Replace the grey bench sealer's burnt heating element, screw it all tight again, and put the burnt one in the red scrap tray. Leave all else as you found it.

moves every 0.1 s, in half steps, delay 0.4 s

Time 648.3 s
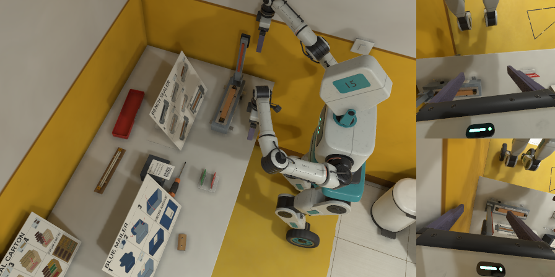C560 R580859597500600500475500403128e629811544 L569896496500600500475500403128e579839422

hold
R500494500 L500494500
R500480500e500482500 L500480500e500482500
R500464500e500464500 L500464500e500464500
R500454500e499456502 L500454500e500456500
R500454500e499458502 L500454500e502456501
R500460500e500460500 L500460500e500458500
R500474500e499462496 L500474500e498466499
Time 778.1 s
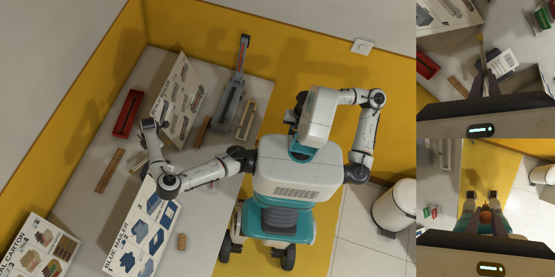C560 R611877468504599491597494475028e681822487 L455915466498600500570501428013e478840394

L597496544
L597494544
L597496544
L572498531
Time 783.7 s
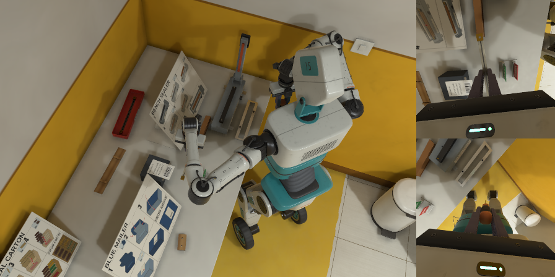C560 R599877510509599495594494532028e651822564 L496913462500600500597500478013e508843391

B500500542
B500500535
L499498502 B500500527
B500500519
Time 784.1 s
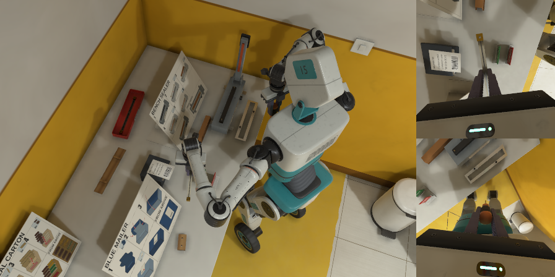C560 R591877506509599496588494548028e630822567 L498913441500600500600500494013e523843371

B500500510
R501498503 L499500502
L501500503499502502500
R500500500
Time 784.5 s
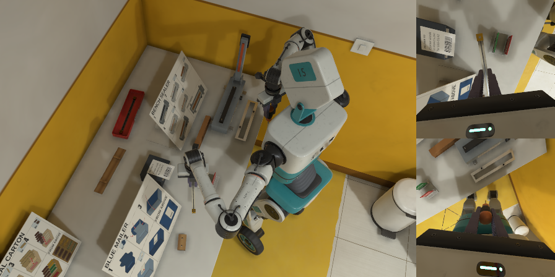C560 R586877502510599497582494558028e618822567 L501913427500600500600500506013e534843360

L501500498500500500500
hold
hold
hold
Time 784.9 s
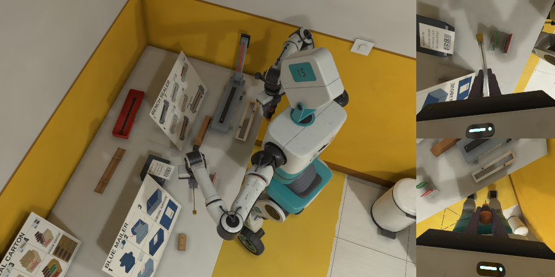C560 R586877502510600497581494558028e617822567 L501913426500600500600500506013e535844359

L516502543500504500500
L531504588500508500500
L536504604500510500500
L534504603500508500500
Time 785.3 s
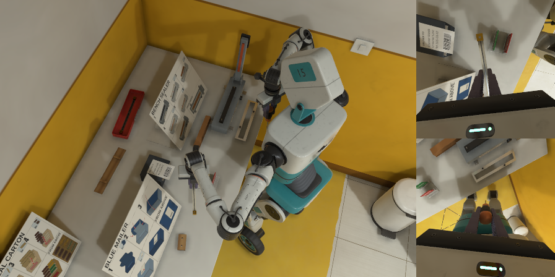C560 R586877501510600497581494558028e617822567 L501913426500600500600500506013e535844359

L537504602500508500500
L537504602502510501500
L537504602503510499500
L535504601501508498500e441542624
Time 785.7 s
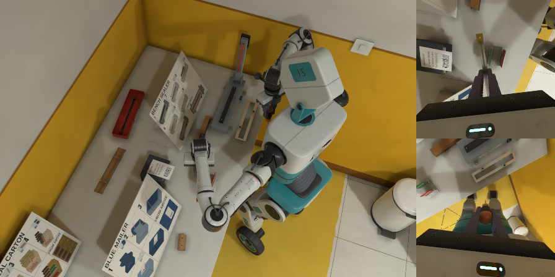C560 R586877501510600498581494558028e617822567 L507914443500600499600500501013e521849367

L534504603500508500500
L536502604502510501500e467518624
L537504602502510501500e479498619
L537504602502510501500e487484613
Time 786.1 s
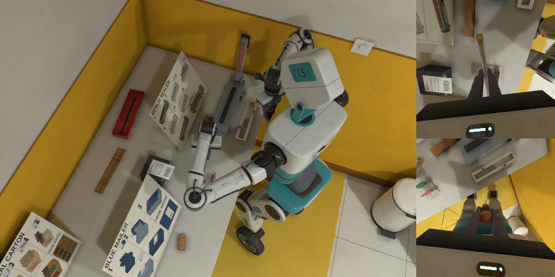C560 R586877501510600498581494558028e617822567 L515915466501600500600499494013e503862390

L537504602502510501500e496486610
L537502602503508499500e506484607
L535502601503508499500e513480599
L535504601502510501500e521488597
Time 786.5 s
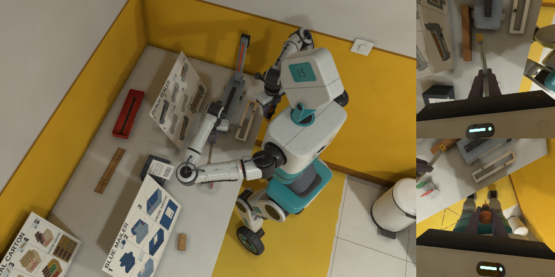C560 R586877501510600498581494558028e617822567 L523916488500600499599500487013e495866419

L535504601502510501500e530496598
L537506602503510499500e535496593
L536504604504508499500e543496589
L534502603504508501500
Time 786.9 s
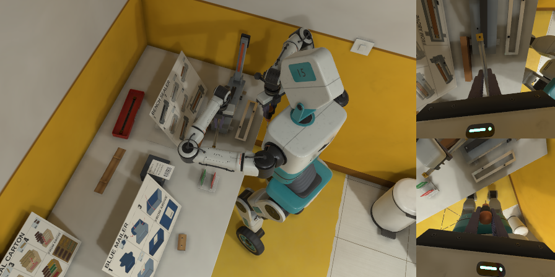C560 R586877501510600498581494558028e617822567 L531916511500600499598500481013e496862443

L535504601502510501500
L535506601503510499500
L531516594503508499500
L526526577504508501500
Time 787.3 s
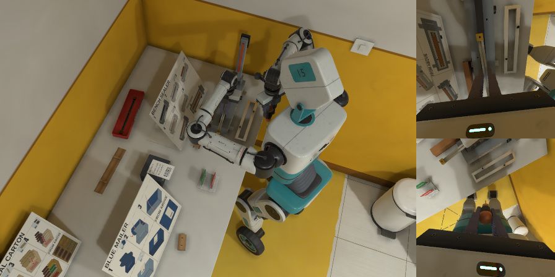C560 R586877501510599498581494558028e617822567 L539917533500600499597500474013e504861465

L513540544
L503544516
L497530501
L498510499501500498500
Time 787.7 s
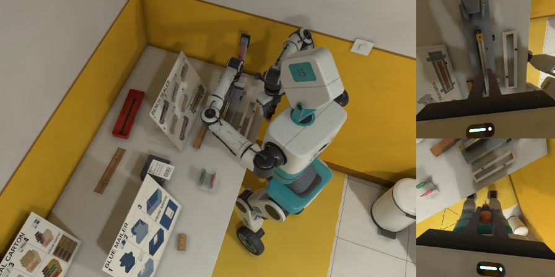C560 R586877501510599498581494558028e617822567 L546919552500600498595499468013e518860483

hold
hold
L494500498500498500500
L490502497500496500500
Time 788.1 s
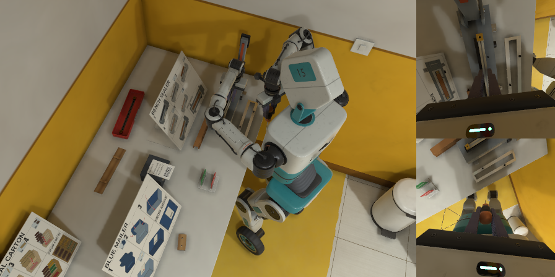C560 R586877501510600497581494558028e617822567 L547927558499600500594501466013e523863487

L490502497
L492504498500498500500
L494506498
L498506499
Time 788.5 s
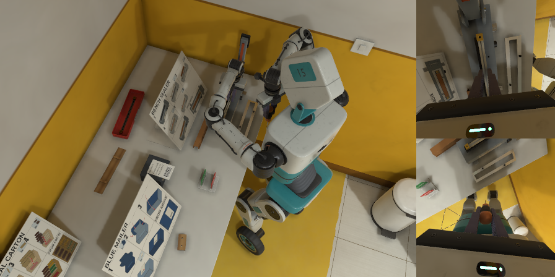C560 R586877501510600497581494558028e617822567 L547927557500600500594500467013e523863486

L500506500
L500506500
L500504500
L500502500
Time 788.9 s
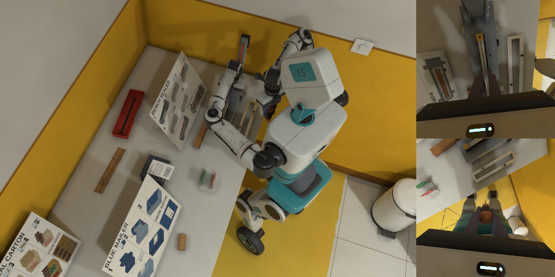C560 R586877501510599497581494558028e617822567 L545928557500600500595500469013e522864486

hold
hold
L500506500
L500510500
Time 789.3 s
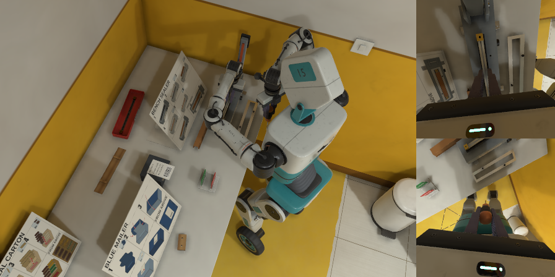C560 R586877501510600497581494558028e617822567 L545929557500600500595500468013e522864486

L500508500
hold
hold
L500500500500500500513
hold
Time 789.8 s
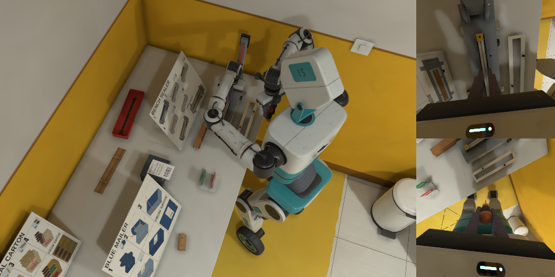C560 R586877501510600497581494558028e617822567 L545931557500600500595500468013e522865486

hold
hold
hold
hold
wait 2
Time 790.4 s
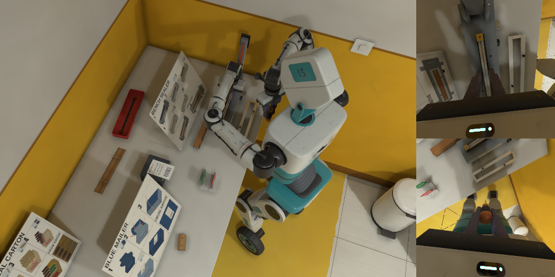C560 R586877501510600497581494558028e617822567 L545931557500600500595500468026e522865486

L500476500
L500450500
L500424500
L499408497500500500523
L490408486
L476422471
L458468453
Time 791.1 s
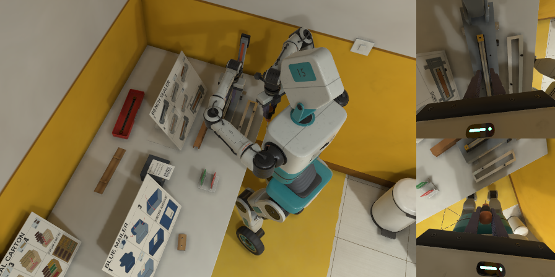C560 R586877501510599497581494558028e617822567 L545926557500600500595500468026e522862486

L447516437
L442544431498498499500
L442552433
L444552434
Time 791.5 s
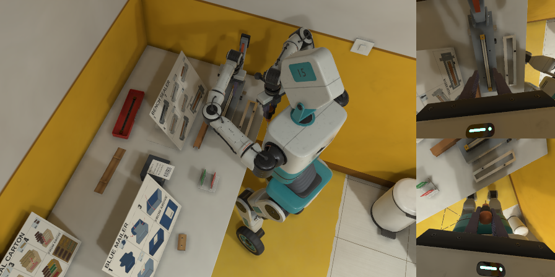C560 R586877501510600497581494558028e617822567 L543907554500600501595500468049e519853484

L445552434
L445552434
L444552434
L444552434
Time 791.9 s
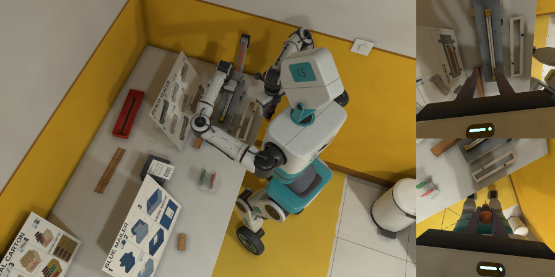C560 R586877501510600497581494558028e617822567 L531913540500600501595500469049e506858469

L449548437
L470528463
L491508489
L500500500
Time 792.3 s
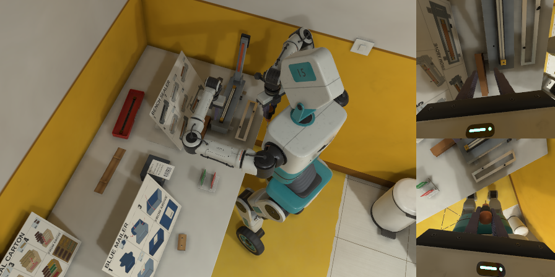C560 R586877501510600497581494558028e617822567 L518925525500600500595500469049e499864453

hold
L503502505
L521514526
L541526549500502500500
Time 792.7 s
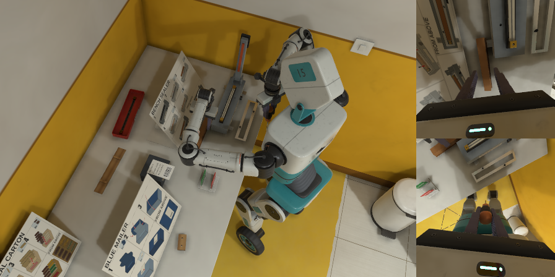C560 R586877501510599497581494558028e617822567 L511931517500600500595500469049e496866443

L549532558
L544534554500502500500
L496502499
L500500500500500500500
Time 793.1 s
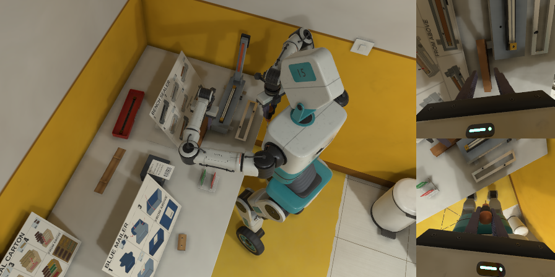C560 R586877501510600498581494558028e617822567 L513933519500600500595500469049e497867446

hold
hold
hold
L488494490
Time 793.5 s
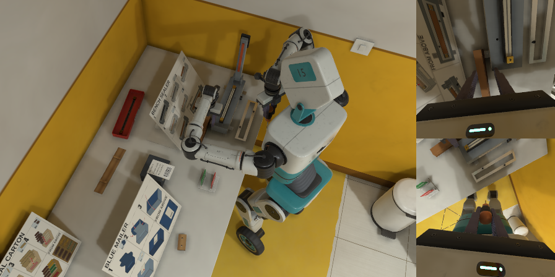C560 R586877501510600497581494558028e617822567 L517935524500600500595500468049e499868451

L476490478
L470506469502500501500
L472528468
L483546480
